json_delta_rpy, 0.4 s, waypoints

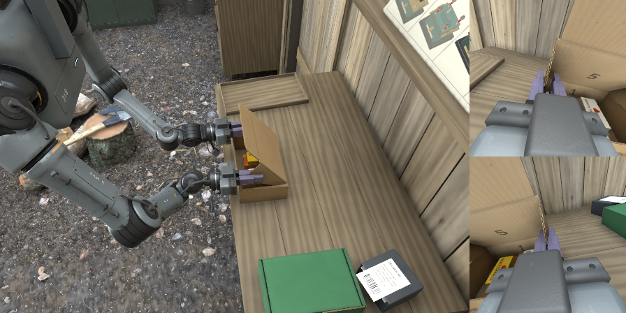R 552 -111 126, 100 -4 -1, -4 -100 -3, 6. L 552 109 127, 100 4 0, 4 -100 4, 19. Base. Camera 445 -751 989, 4 65 -76, 99 -11 -5

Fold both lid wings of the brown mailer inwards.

{"right": {"position": {"x": -0.1, "y": 1.0, "z": -0.5}, "rotation": {"roll": 0.1, "pitch": -0.4, "yaw": 0.1}, "grip": 0.00}, "left": {"position": {"x": -19.5, "y": -0.9, "z": -0.4}, "rotation": {"roll": 0.1, "pitch": 0.3, "yaw": 0.1}, "grip": 0.20}}
